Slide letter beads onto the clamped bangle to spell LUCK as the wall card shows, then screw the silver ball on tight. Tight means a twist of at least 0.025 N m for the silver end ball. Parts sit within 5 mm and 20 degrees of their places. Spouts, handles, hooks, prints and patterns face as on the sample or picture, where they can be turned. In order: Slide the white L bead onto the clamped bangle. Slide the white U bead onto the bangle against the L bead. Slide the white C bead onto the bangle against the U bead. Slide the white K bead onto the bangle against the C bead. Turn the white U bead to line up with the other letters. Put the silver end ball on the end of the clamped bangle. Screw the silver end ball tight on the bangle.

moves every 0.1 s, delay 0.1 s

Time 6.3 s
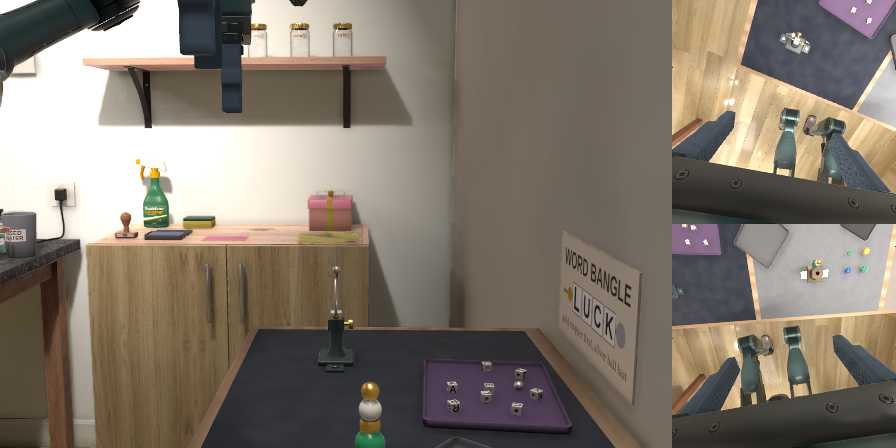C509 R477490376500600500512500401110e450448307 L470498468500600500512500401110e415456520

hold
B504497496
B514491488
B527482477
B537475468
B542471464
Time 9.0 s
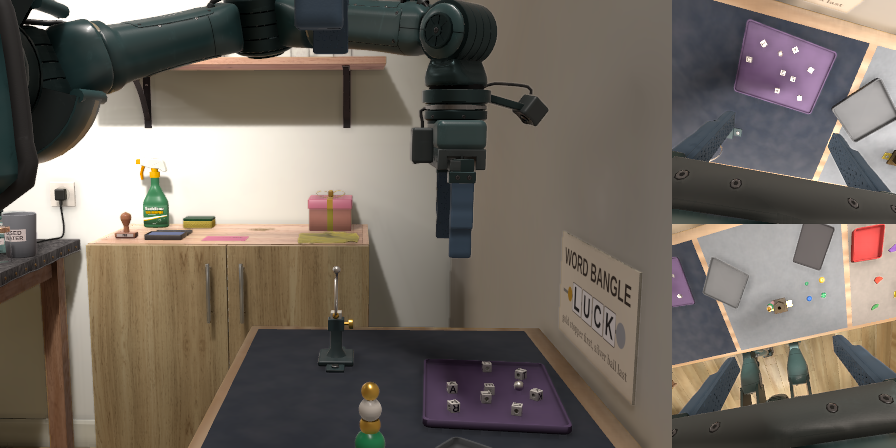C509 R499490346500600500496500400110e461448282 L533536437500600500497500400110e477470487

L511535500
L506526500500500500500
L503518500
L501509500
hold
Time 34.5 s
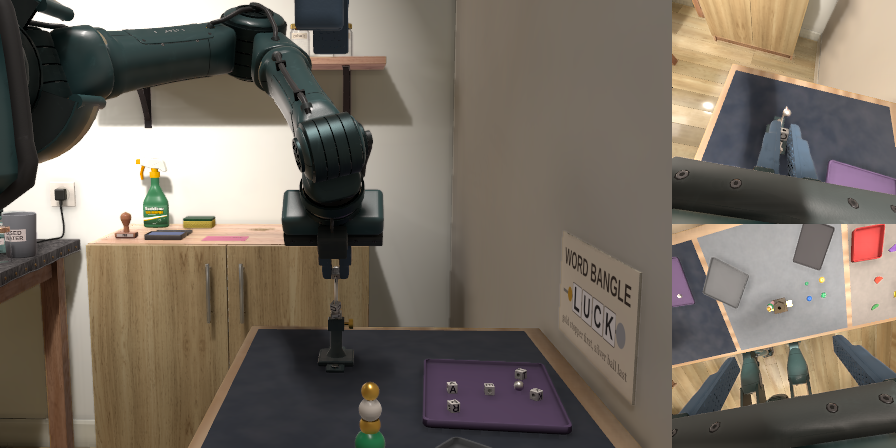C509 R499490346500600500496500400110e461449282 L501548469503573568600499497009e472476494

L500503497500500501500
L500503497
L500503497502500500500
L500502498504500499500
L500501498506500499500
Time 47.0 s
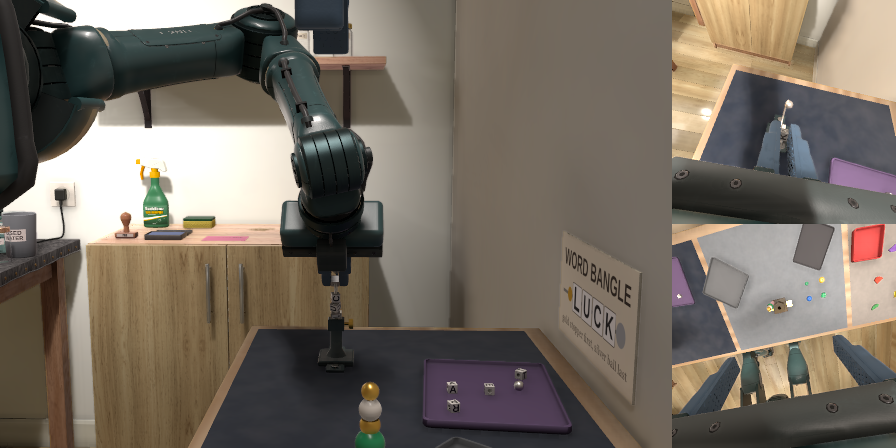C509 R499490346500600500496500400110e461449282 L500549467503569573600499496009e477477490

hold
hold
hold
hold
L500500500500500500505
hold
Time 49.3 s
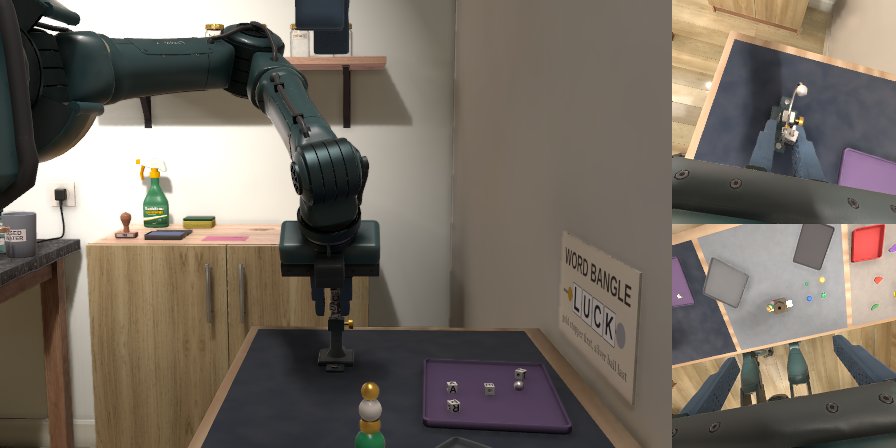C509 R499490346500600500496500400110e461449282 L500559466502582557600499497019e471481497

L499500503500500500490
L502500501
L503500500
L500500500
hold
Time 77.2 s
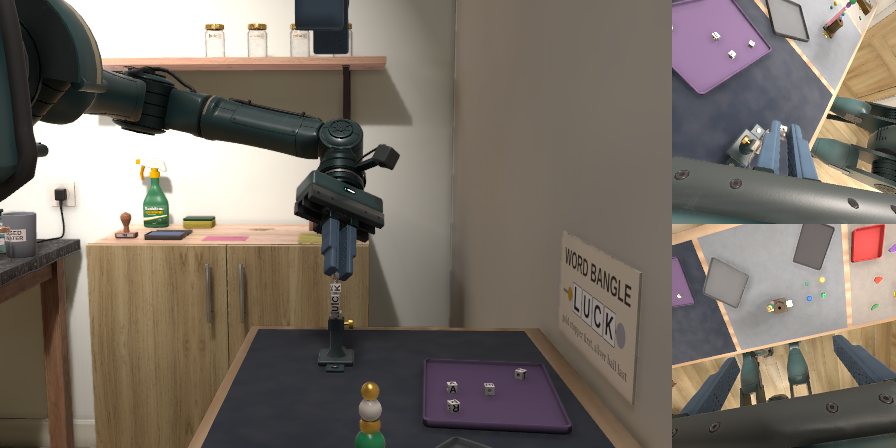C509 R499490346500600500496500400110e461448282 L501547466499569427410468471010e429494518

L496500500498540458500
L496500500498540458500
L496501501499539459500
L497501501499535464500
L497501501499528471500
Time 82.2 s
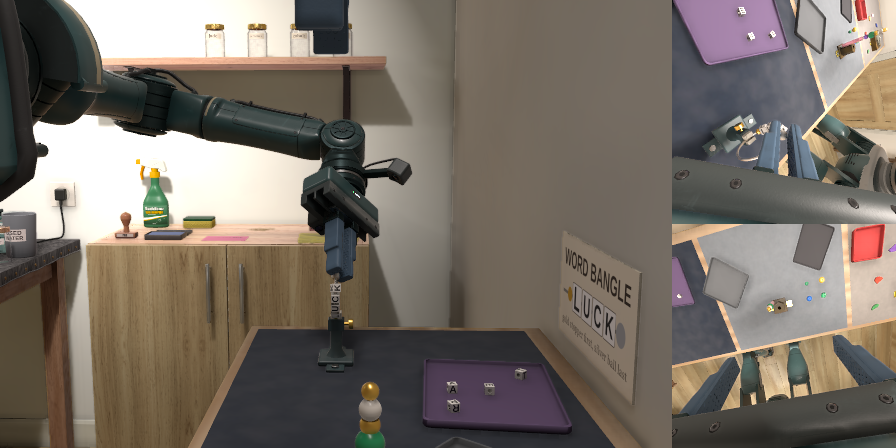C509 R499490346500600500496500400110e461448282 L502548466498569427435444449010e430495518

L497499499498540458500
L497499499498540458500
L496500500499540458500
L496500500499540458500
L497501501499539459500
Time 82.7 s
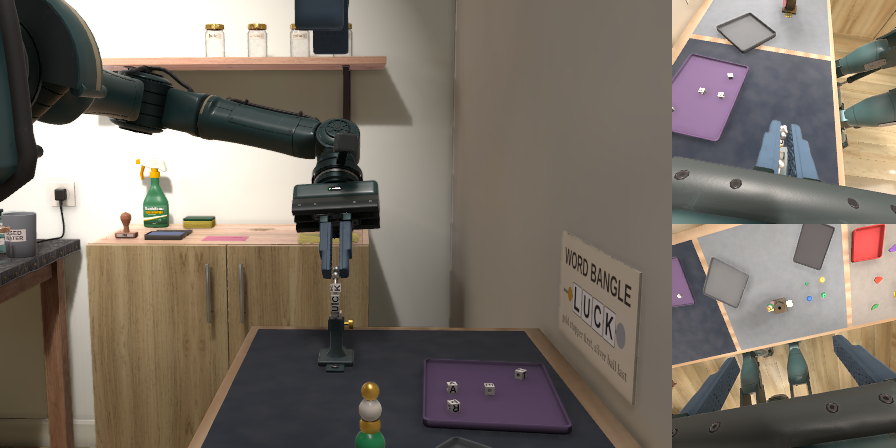C509 R499490346500600500496500400110e461448282 L500547466499569427402515516010e428494518

L497501501498535464500
L498501501499528471500
L498501500499517482500
L499500500500508492500
hold
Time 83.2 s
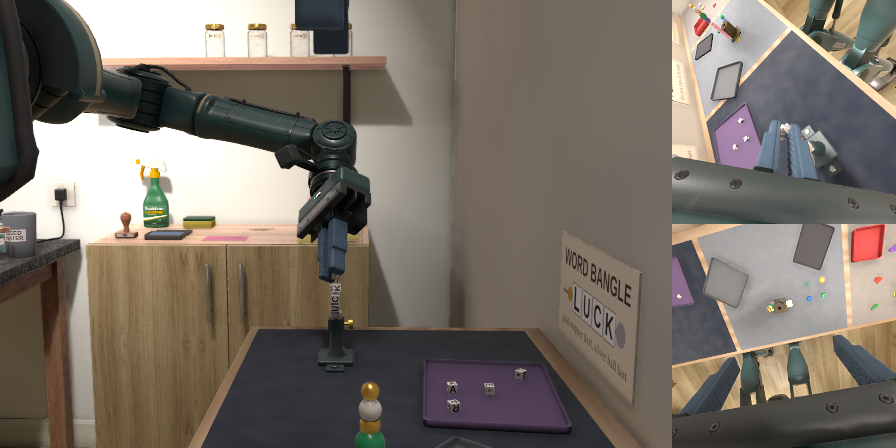C509 R499490346500600500496500400110e461448282 L499548466499568427449563559010e427493518

L499500500500501500500
hold
hold
L499500500500498503504
L500499499500493508500
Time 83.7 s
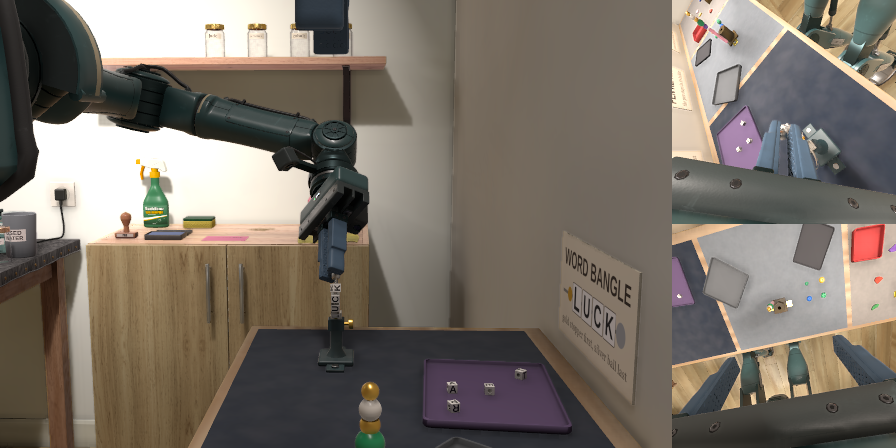C509 R499490346500600500496500400110e461448282 L499548466499568427453564561010e427493518

L501499499501480521500
L502499499501468533500
L503499499501463540500
L503499499501461542500
L503499500502460542500
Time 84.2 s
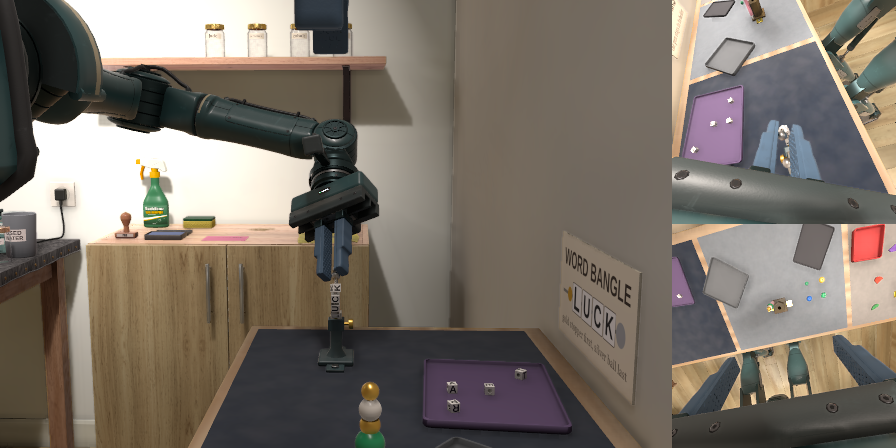C509 R499490346500600500496500400110e461448282 L500547466499568427410531531014e428494518

L503500500502460542500
L503501500501461541500
L503501501501462540494
L502501501501466536500
L501501501501475528500
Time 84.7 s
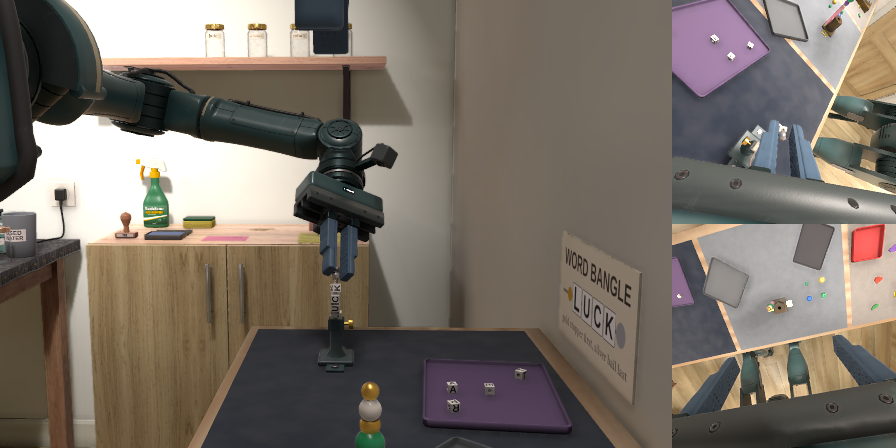C509 R499490346500600500496500400110e461448282 L502547466499569427419457460012e429495518

L500500500500500500500
L498499499499526472500
L497499499499538460500
L497499499499540459500
L497500499498540458500
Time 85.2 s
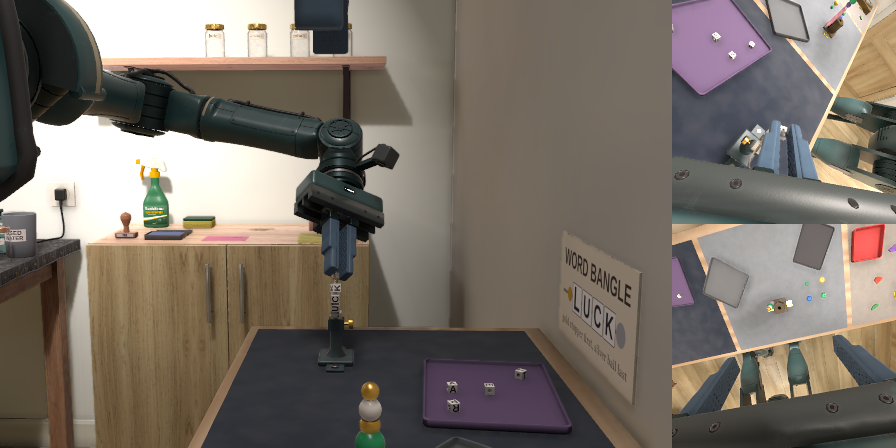C509 R499490346500600500496500400110e461448282 L501547466499569427410468471010e429495518

L497500500498540458500
L497501500499540458500
L497501501499539459500
L497501501499534464500
L498501501499528471500
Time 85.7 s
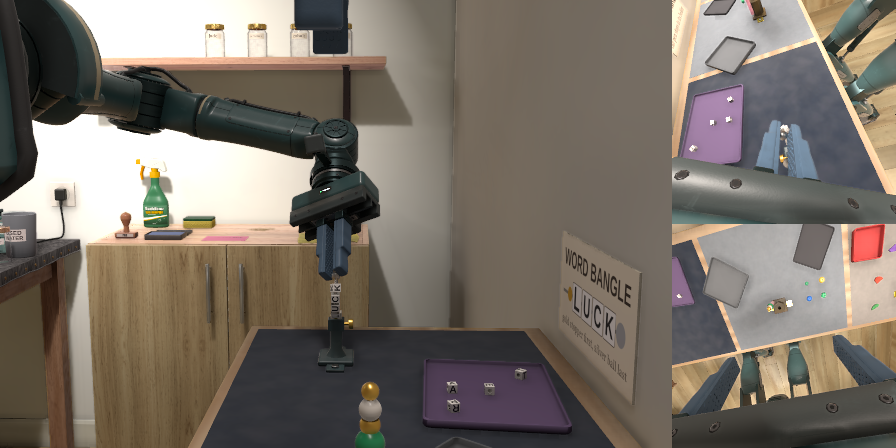C509 R499490346500600500496500400110e461448282 L500547466499569427420543542010e428494518

L499501500499518482500
L499501500500508491500
L499500500500503497500
hold
hold
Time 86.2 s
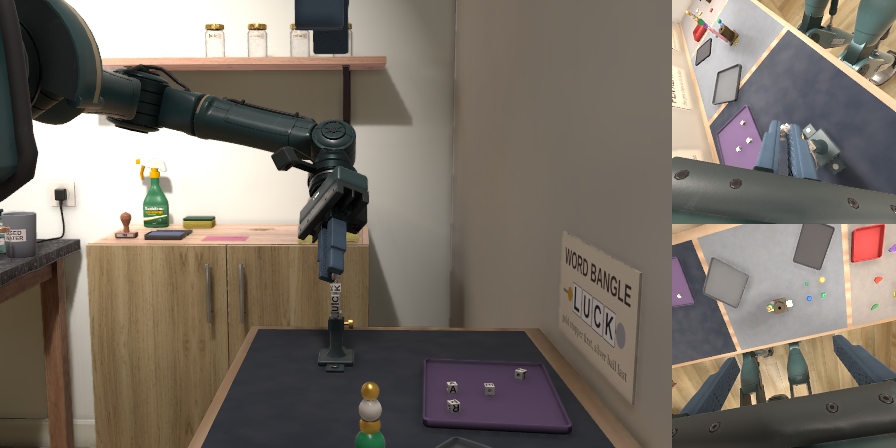C509 R499490346500600500496500400110e461448282 L499548466499569427453564561010e427494518

L500500500500497503504
L500500499500493508500
L501499499501481521500
L502499499501469533500
L503499499501463539500
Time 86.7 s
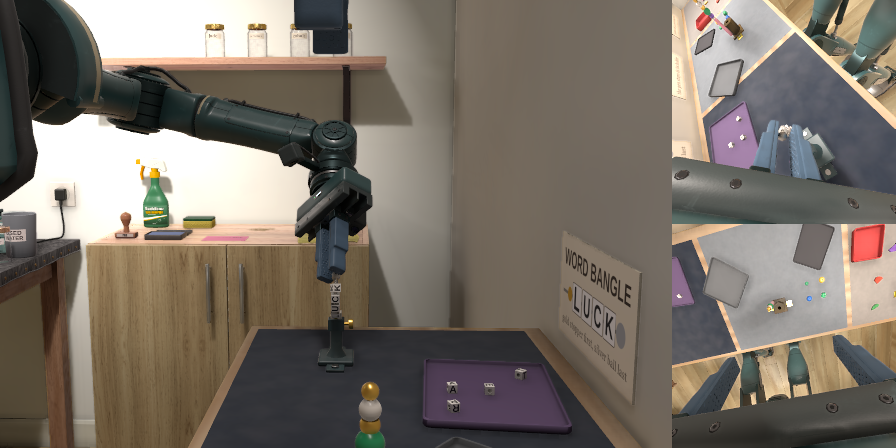C509 R499490346500600500496500400110e461448282 L499548466499568427435555553014e427494518

L503499499502461542500
L503499500502460543500
L503500500502460542500
L503501500501461541500
L503501501501462540494
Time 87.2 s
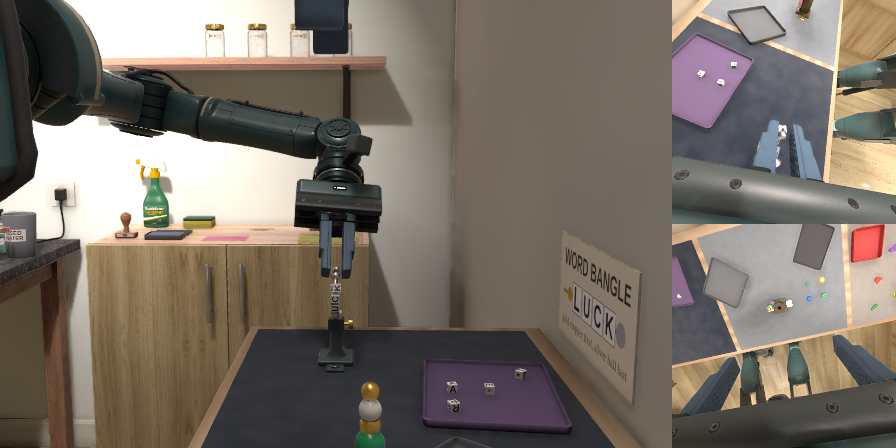C509 R499490346500600500496500400110e461448282 L501547466499569427402484487014e429495518

L502501501501466536500e503498500
L501501501501474527500
L500500500500500500500
L498499499499526473500
L497499499499538460500
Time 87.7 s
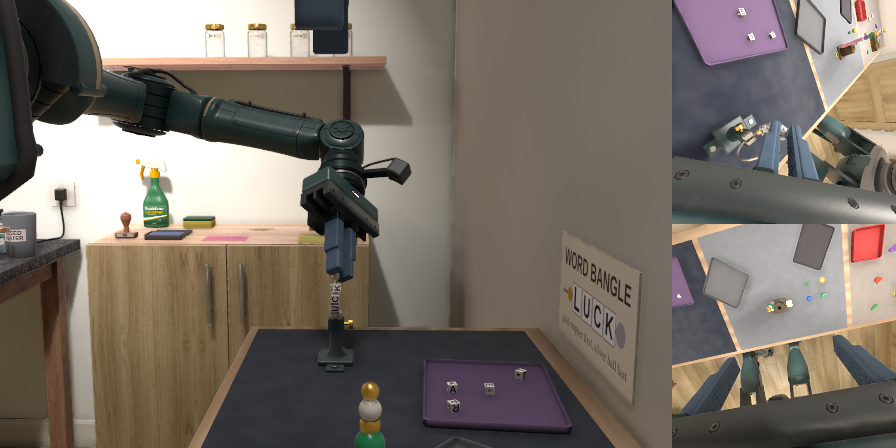C509 R499490346500600500496500400110e461447282 L502548466499569427434445449010e430495518

L497499499499540458500
L497500499499540458500
L497500500498540458500
L497501500498540458500
L497501501499539459500
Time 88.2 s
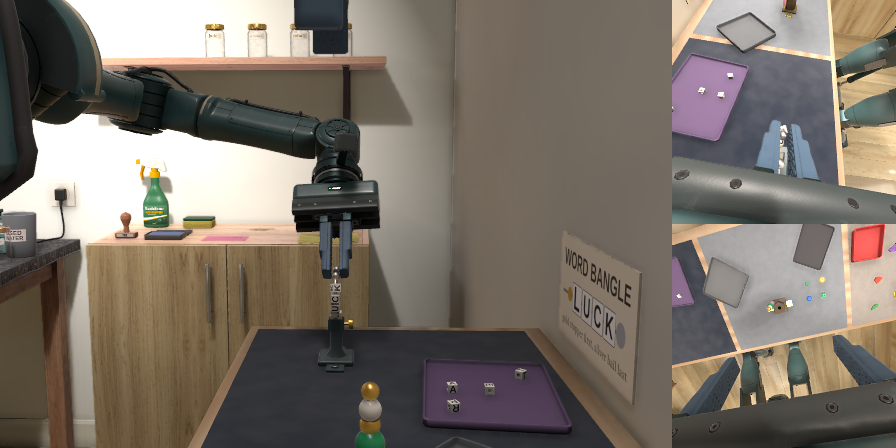C509 R499490346500600500496500400110e461447282 L500547466499569427402515516010e428494518

L497501501499534464500
L498501501499528471500
L499501501499518482500
L499500500500508491500
L500500500500503497500
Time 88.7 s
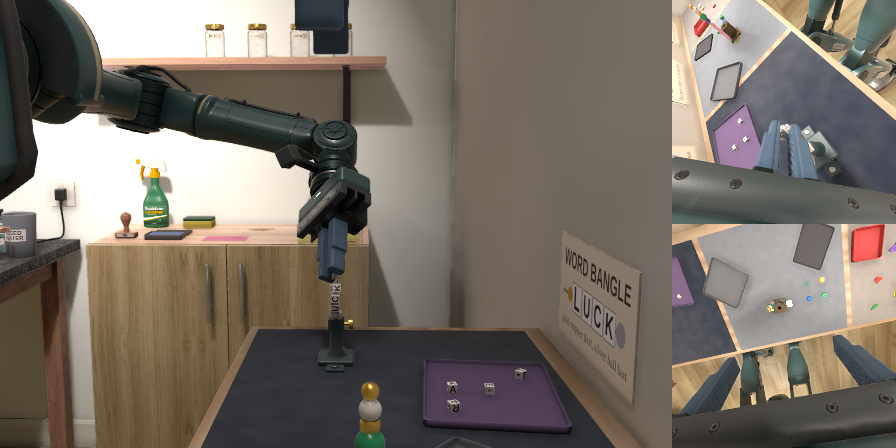C509 R499490346500600500496500400110e461447282 L499548466498568427449562559010e427494518

hold
L500500500500500500500
hold
hold
L500500500500499501504
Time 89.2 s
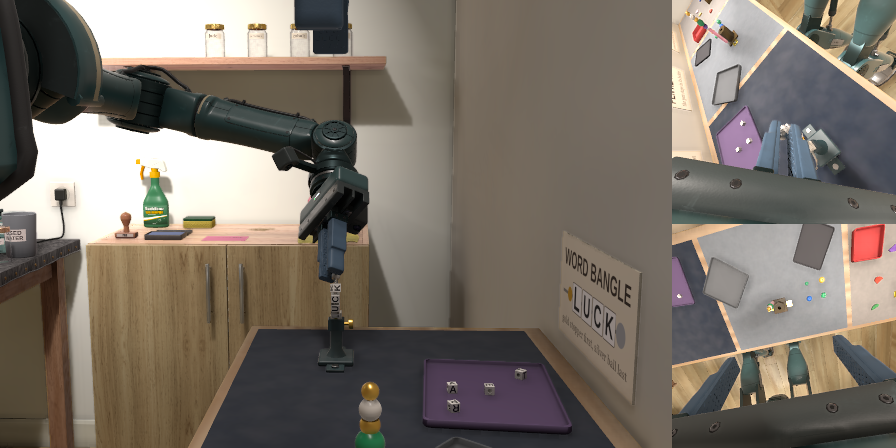C509 R499490346500600500496500400110e461447282 L499548466499568427452564561010e427494518

L500500500500496505509
L501499499501484517500
L502499499501473528500
L502499499501468533500
L502500499501468534500
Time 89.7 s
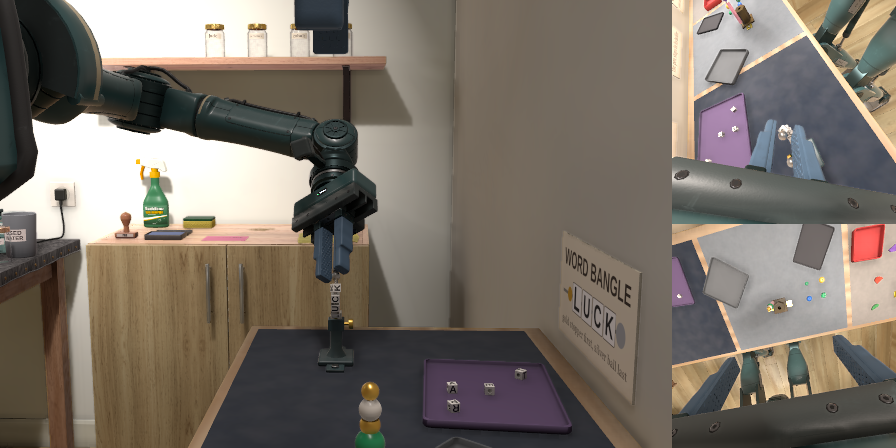C509 R499490346500600500496500400110e461447282 L500547466499568427421544542019e428494518

L501502498501473529500
L501504497501480522500
L501505496500486515500
L501505495500491509500
L500505496500495505500
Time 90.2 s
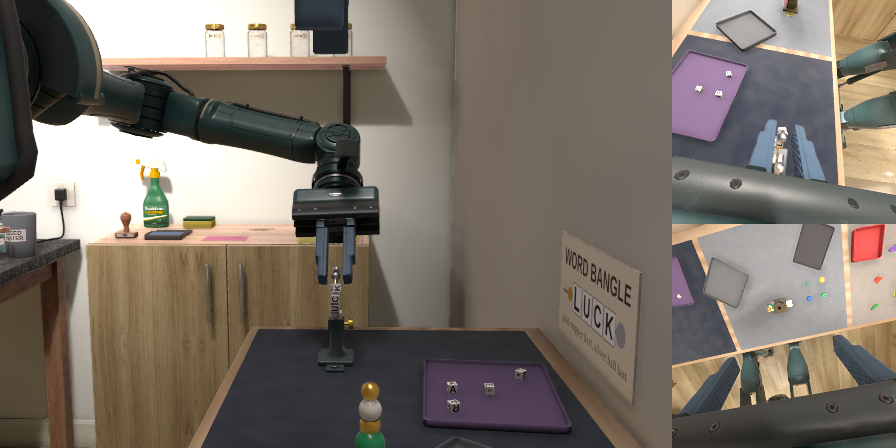C509 R499490346500600500496500400110e461447282 L500549464499568427400503505019e429495518

L500504497500499502489
L500502499500500500500
hold
L500500500
hold
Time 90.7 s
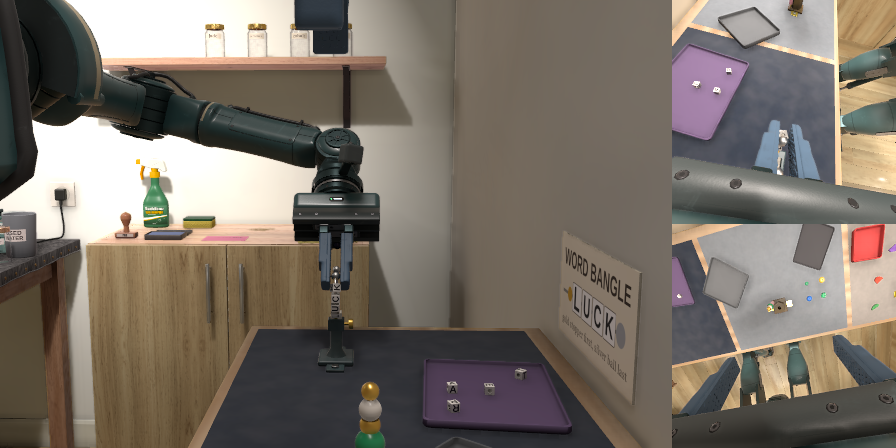C509 R499490346500600500496500400110e461447282 L500550463499568427400501502012e429496518

hold
L499500500500508494500
L499499501500516489500
L499499501500518487500
L499500501499517487500e506501499
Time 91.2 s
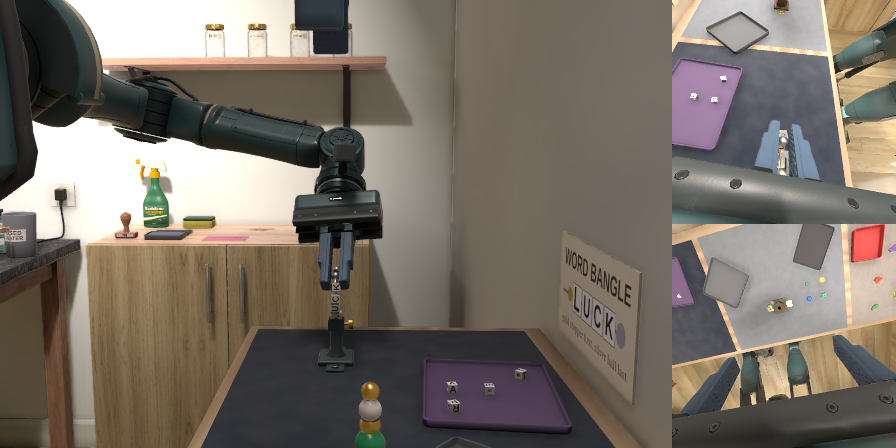C509 R499490346500600500496500400110e461447282 L500550463495569428402511518012e430497517

L499500500499512491500
L500500500500507496500
hold
hold
L500500500500500499510
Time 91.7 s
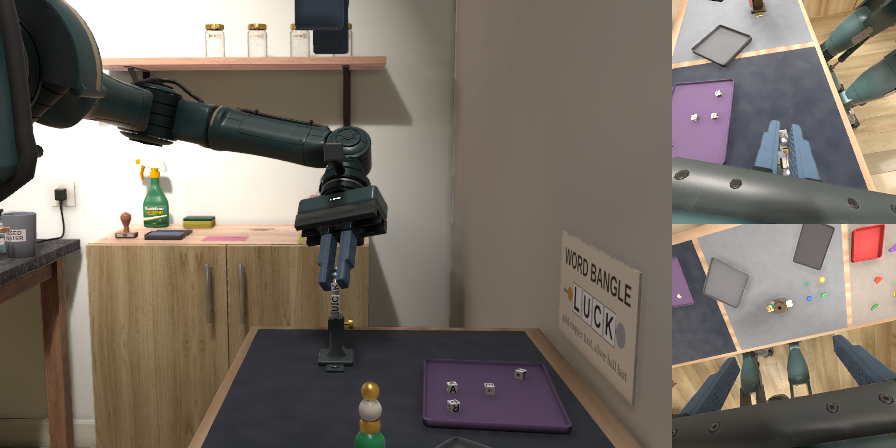C509 R499490346500600500496500400110e461448282 L500550463491569428408522533012e432498517

L500500500500500499506
hold
hold
hold
hold
hold
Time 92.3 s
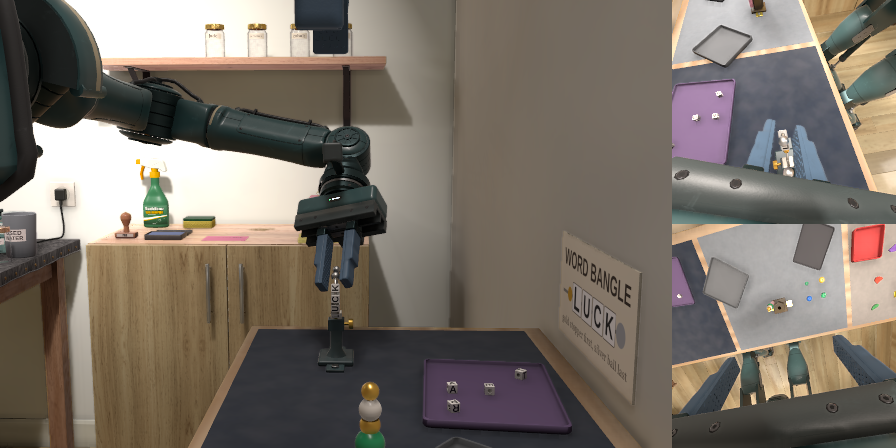C509 R499490346500600500496500400110e461448282 L500550463491569428409523533019e432498517

hold
hold
L500493504
L500485509
L500477513
L500472515
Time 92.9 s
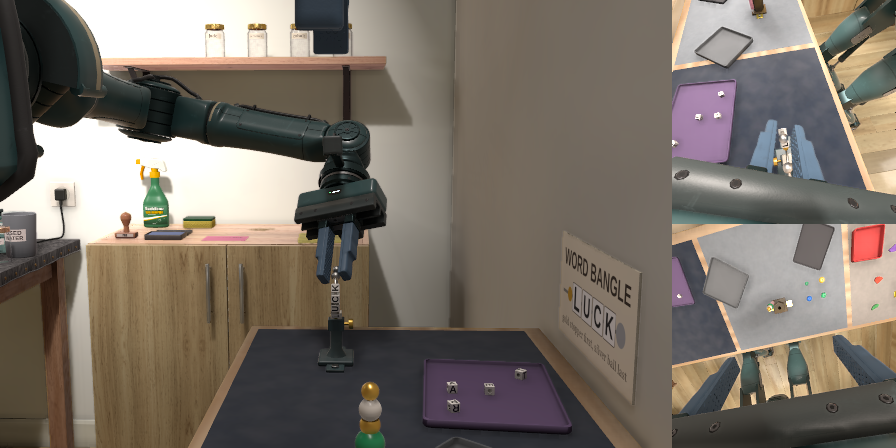C509 R499490346500600500496500400110e461448282 L500547465491569428408523533018e431497517

L500472515
L500474513
L500479510
L500485507
L500492504
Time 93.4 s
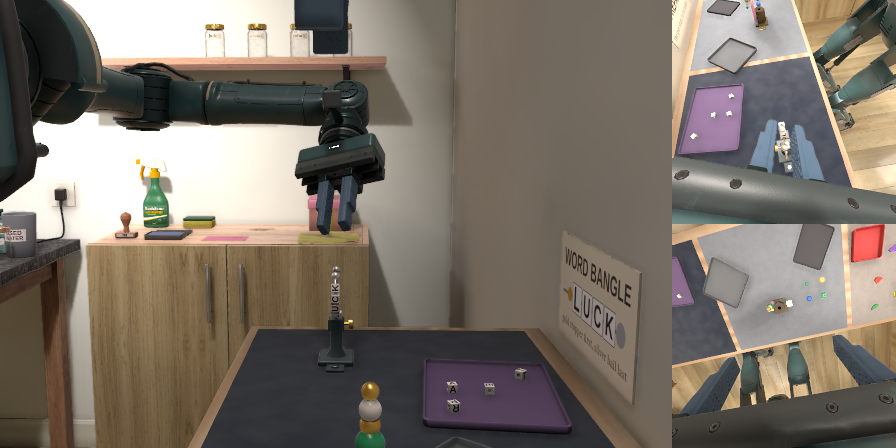C509 R499490346500600500496500400110e461448282 L500533472492569428409523533018e429493518

hold
hold
hold
L500500500
hold
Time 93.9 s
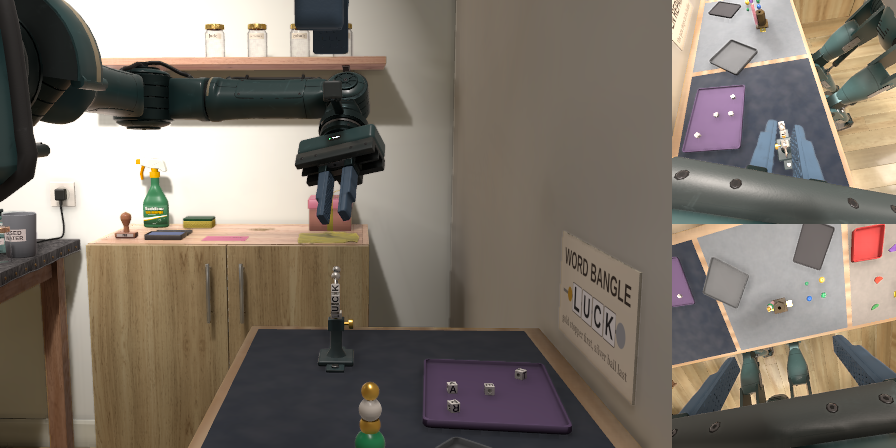C509 R499490346500600500496500400110e461448282 L500531474491569428408523533018e429493518

hold
hold
hold
hold
hold
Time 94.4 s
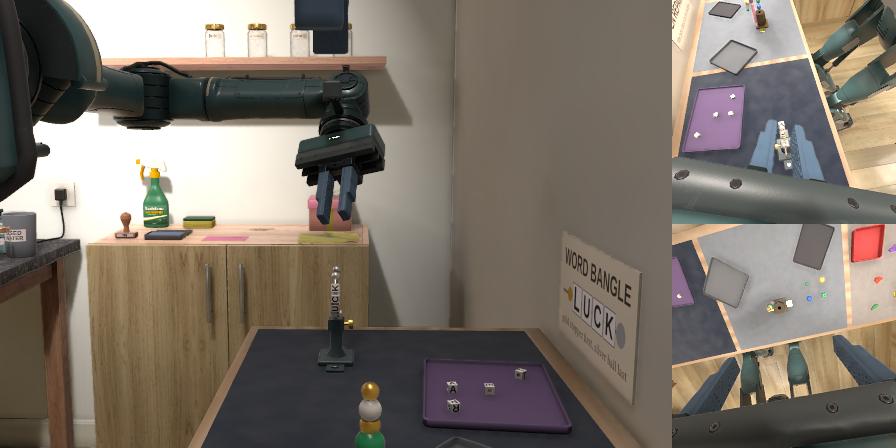C509 R499490346500600500496500400110e461448282 L500531474491569428408523533018e429493518

done
